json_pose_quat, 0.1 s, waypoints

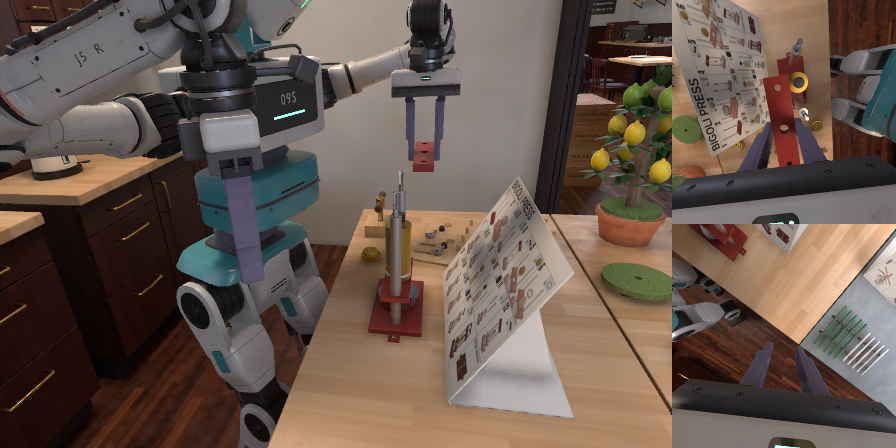R 400 -395 349, 0 0 -100, 77 -64 0, 42. L 391 129 339, 0 1 -100, -93 -37 -1, 40. Base. Camera 720 -680 571, -52 75 -41, 83 55 -6
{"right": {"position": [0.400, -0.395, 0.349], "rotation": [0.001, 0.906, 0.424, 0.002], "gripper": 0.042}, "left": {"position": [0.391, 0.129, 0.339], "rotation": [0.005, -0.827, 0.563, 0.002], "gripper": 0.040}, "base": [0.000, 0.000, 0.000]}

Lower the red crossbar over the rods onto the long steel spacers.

{"left": {"position": [0.380, 0.080, 0.336], "rotation": [0.000, -0.831, 0.557, -0.003], "gripper": 0.026}}
